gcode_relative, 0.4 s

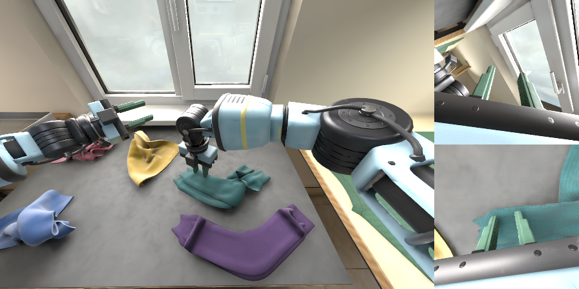R 550 57 192, 0 0 -100, -46 -89 0, 29. L 640 222 379, 67 -74 -2, 59 51 63, 40. Base. Head 0 43. Camera 242 0 608, 73 0 -68, 0 -100 0

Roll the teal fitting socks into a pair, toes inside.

T1 G91 G1 X0.0 Y0.0 Z-3.5
